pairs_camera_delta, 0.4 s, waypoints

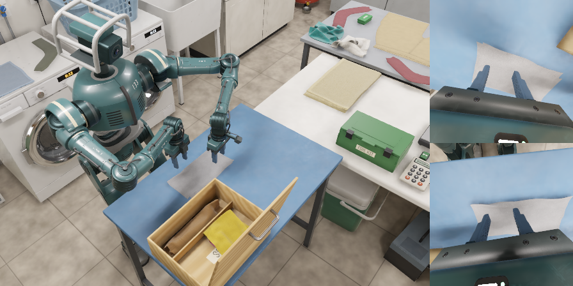R -148 78 1614, 8 72 69, 56 -61 57, 50. L 16 56 1627, 0 68 73, -55 61 -57, 50. Base. Camera 2084, -4 -70 -72

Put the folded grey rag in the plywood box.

R: position x=+44 y=-27 z=+35 rotation rx=+0.2 ry=+6.6 rz=+5.6 | L: position x=-43 y=+47 z=-33 rotation rx=+0.7 ry=+5.1 rz=+7.1 | base forward=+0 left=+0 turn_left=+0.0
